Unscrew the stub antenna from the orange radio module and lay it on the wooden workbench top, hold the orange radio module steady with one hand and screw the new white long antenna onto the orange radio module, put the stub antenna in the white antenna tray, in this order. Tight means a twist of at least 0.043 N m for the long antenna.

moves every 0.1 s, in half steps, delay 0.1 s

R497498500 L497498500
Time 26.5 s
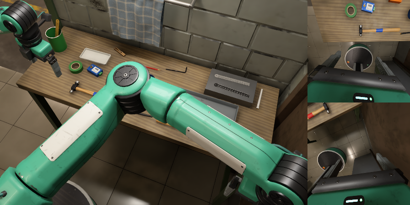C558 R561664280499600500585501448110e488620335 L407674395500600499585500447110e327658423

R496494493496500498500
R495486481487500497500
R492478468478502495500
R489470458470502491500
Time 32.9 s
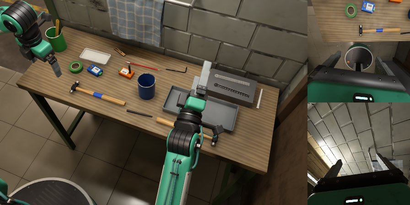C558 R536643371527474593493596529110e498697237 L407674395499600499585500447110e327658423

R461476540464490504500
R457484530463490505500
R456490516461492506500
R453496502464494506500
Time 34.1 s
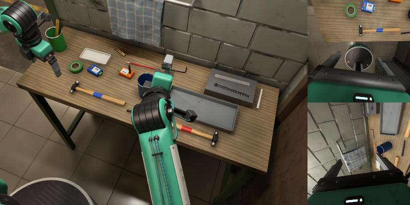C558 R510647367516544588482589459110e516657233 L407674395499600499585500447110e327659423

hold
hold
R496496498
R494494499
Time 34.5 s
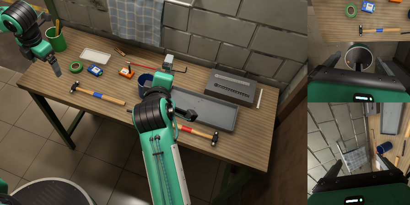C558 R510647367516544588482589459110e516657233 L407674395499600499585500447110e327658423

R494494499
hold
R496498498
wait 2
R487504487494500499500
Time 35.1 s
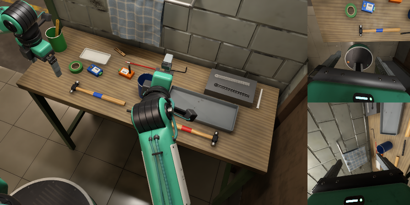C558 R509646367516544588482589459110e517657234 L407674395499600499585500447110e327658423

R476510473486500501500
R477508475487500503500
hold
R496500498
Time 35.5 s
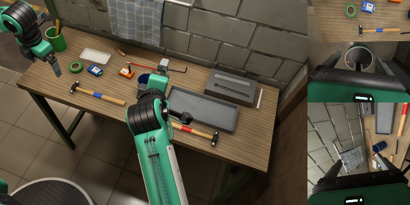C558 R506648363515550585480586453110e517655232 L406674395499600499585500447110e327658423

hold
hold
hold
B501499501
B506492507
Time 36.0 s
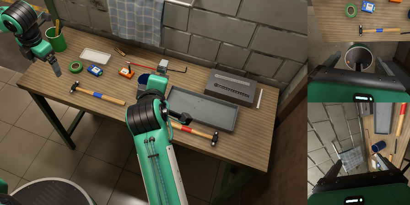C558 R506648363515550585480586453110e517655232 L407674395499600499585500447110e327659423

B515481518
B524471528
B531463536
R503502500500500500500 B536457542
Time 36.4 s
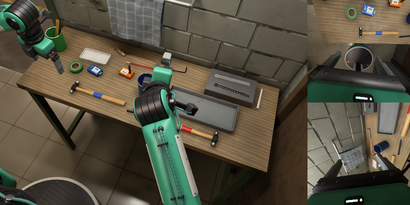C558 R512648374510550586483586451110e534656247 L411674399500600499588500452110e330659422

B538454544
B538455543
B534460539
B528467533
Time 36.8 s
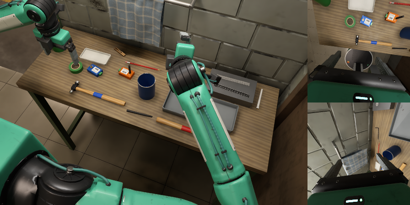C558 R524649397499550586490586450110e561656273 L420674409499600499593500464110e336658421

B519476524
B510487513
hold
hold
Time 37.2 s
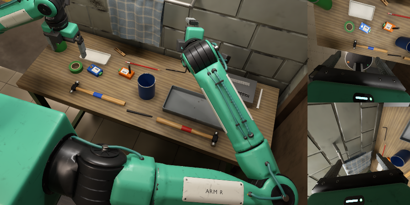C558 R527649408494551586493586449110e570656284 L423674414499600499595500470110e338659421

hold
hold
hold
hold
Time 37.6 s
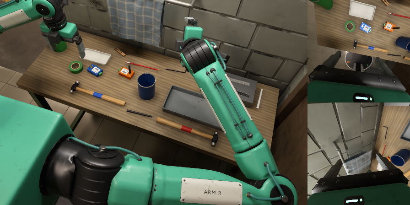C558 R527648408494550586493586449110e570656283 L423674414500600499595500470110e338659421

hold
hold
hold
L500500500499500498493
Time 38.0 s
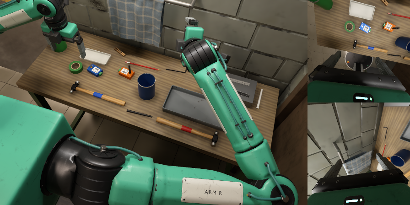C558 R527648407494550586493586449110e570656283 L423674414500600499595500470110e338658421

R490504500496500498500 L512510505498500494500e493494501
R480510501492500499493 L526520510494500487485e490490500
R471516503486500499500 L542534520491500479500e487490500
R464522504480500498489 L556544527487500475486e490506498
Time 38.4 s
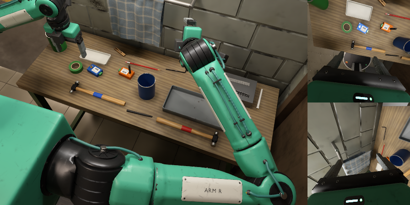C558 R525650408494553585493584447108e570657286 L426676415504600497595495470088e337657421

R458526506477500498500 L563546529486500470500
R455530506476500499495 L563546526486500470492
R454530504475500498500 L551538521490500475500
R453528502475500498494 L535526515493506479500
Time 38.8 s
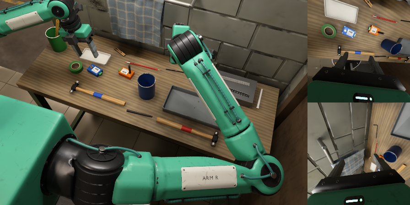C558 R517656409494566575494575434092e568661300 L439686421524596487592473471066e337662420

R451528504475498498500 L518512506507536484500
R451528504475498498495 L506502501523568484500
R454528504475500498500 L499498498529582484500
R454528504475500498494 L496498498530584486500
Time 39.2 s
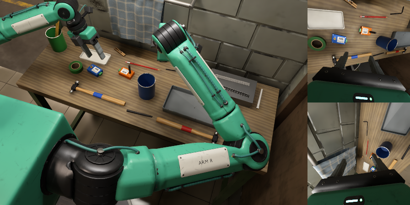C558 R507662410495579561496561421081e563664316 L444690423532593483577464447066e338667419

R451528504475500498500 L497498500530586486500
R453528502475500498495 L499498498530586483500
R454528504475500498500e471498560 L499498498529586484500
R454528504475500498494e476486553 L497498497530586486500
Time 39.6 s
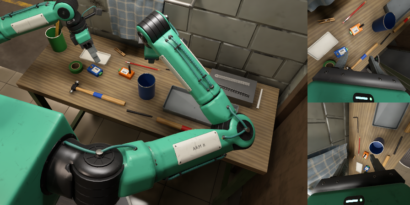C558 R496670412497591542497542409070e556665333 L444690423533593483517477404066e338666419

R453528502475500498500e478476552 L499498498530586486500
R453526502476500499495e478472549 L500500500529580484500
R456526503476498499500e477470547 L510508502516550484500
R456526503475498498494e474470547 L524516507501516486500
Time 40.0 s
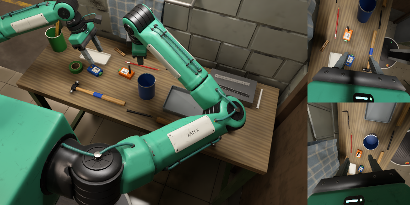C558 R487676413498596527498527404059e552661341 L444690423532593483462496408066e338665419

R453532505475500498500e473466548 L540528514492502481500
R451536507476500499494e471462547 L552536519490500475500
R454542510479500499500e472466541 L558542520487498472500
R459548513484500500500e469480538 L558544520486498470500
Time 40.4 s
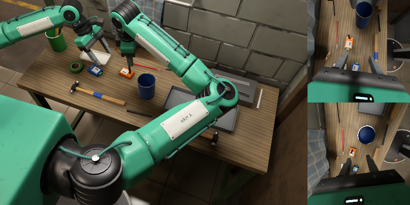C558 R477683414500600508499508400047e546653351 L453696426544587477454500411066e340671417

R469552515490500500500 L552554517487498475500
R477548516497500500496 L541560515491498479500
R485538513 L525552508495500488500
R489526509 L507542499499500496500
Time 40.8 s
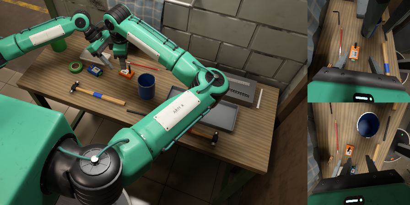C558 R470694418500600499499499400043e541653358 L464708431559575470455500411066e345683412

R494512502 L499522496
hold
R499498498
hold
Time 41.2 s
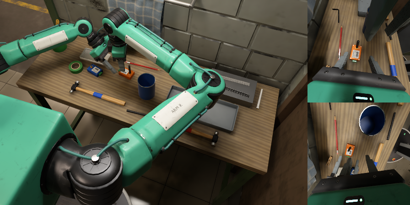C558 R469698419500600500499500400043e539655358 L465714431560574470455500411066e346686411

L500500500
hold
hold
R500498497
R503500497 L499496496
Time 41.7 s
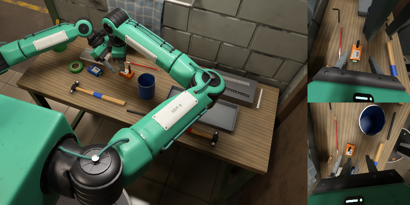C558 R469698419500600500499500400043e539655359 L465714431560574470455500411066e346686411

R503500497
hold
hold
R499498498500520500500 L504516502500502500495
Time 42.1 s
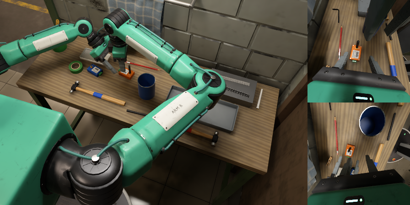C558 R469698419500600500499500400043e540655358 L465714431560574470455500411066e346686411

R499498498500540500500 L509534508500504500494
R499498498500546500500 L509540508
R499498498500546500500 L504536505
R499498498500534500500 L500528500
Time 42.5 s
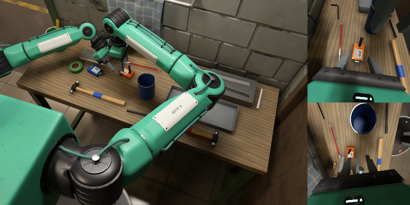C558 R469698419500600500472500404043e539656358 L466721433560574468453500412060e349688410

R500500497500520500500 L500518500
R500500497502510499500 L500508500
hold
hold
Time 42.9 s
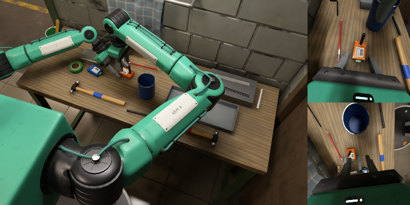C558 R469698419500600500458500409043e539657358 L467724433560574468454500411060e349689409

L499498498500500500460
L499498498500500500460
L499498498500500500460
L499498498500500500490
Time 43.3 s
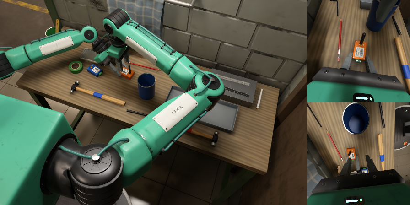C558 R469698419500600500458500409043e539657358 L467724433560574468454500411039e350689409

L499498498500500500490
L499498498500500500490
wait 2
L497498497
L495498491
L490498485e488496502
L487498477
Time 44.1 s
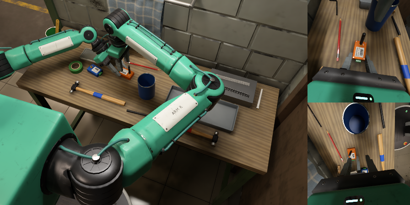C558 R469698419500600500458500409043e539657358 L466724432560574468454500411039e349690408

L484498471
R499498498 L482498468
L480496470
L486496473
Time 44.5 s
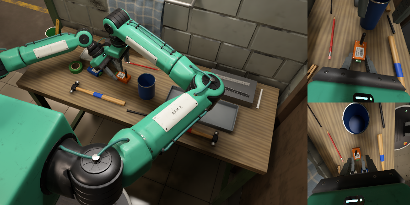C558 R469698419500600500458500409043e539657358 L462724426560574469454500411039e344690408

L490498482
L494498489
hold
hold
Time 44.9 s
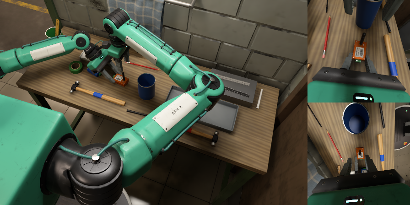C558 R469698419500600500458500409043e539657358 L461724423560574468454500411039e340691407

hold
R496514498500500500490
R495532497500500500478e497510500
R493544498
R493546498
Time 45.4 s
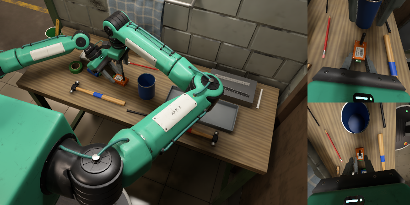C558 R469702419500600500458500409022e539658358 L461724423560574468454500411039e340691407

R495542497
R497532497
R499522498501500502500
R499514498
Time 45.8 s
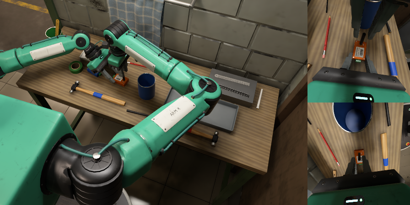C558 R468712419500600500458500409021e538663357 L461724423560574468454500411039e340691407

R500506497
hold
hold
R499498498500500500478
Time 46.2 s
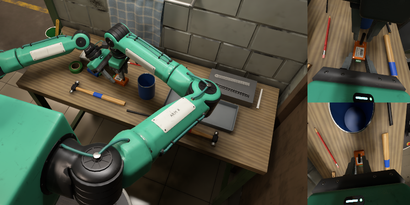C558 R468713419500600500458500409021e538664357 L461724423560574468454500411039e340691407

hold
hold
L500498497
R502498499500492500500
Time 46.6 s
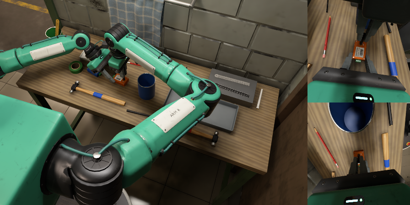C558 R468713419500600500458500409007e538664357 L461724423560574468454499411039e340691407

R500498500500454500500
R500498500500412500500e502480506
R500496500500392500500
R499496498500390500500
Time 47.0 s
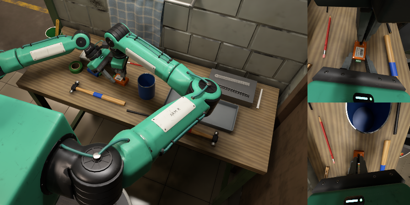C558 R468713419500600500501500400007e539661357 L461724424560574469454499411039e340691407

R500498497500390500500
R500498500501388502500e501482504
R500498500498388501500
R500496500500390500500
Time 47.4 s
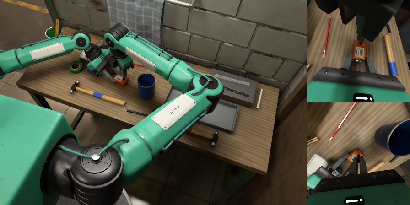C558 R468713419499600500575501434007e539657358 L461724424560574468454499411039e341691407

R499498498500390500500e501484504
R500498497500388500500
R500496500500388500500
R500498500500388500500e500488503
